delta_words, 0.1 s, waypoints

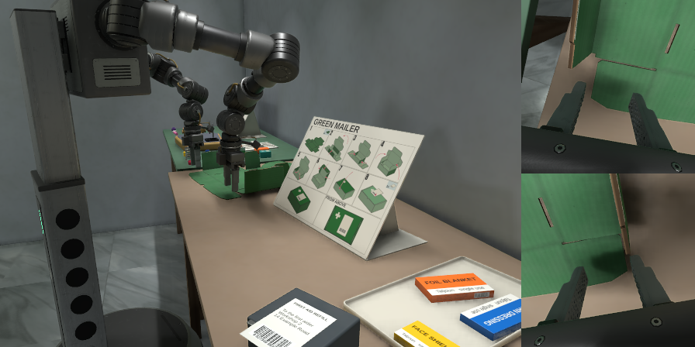R -105 376 1252, -4 100 6, 46 7 -88, 50. L -272 377 1567, 4 100 -7, 46 -8 -88, 50. Base. Camera 1200, -1 26 97, 100 2 0

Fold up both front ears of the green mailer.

R right 2 down 1 near 1 tipaway 0 L right 2 tipaway 0 B500500500
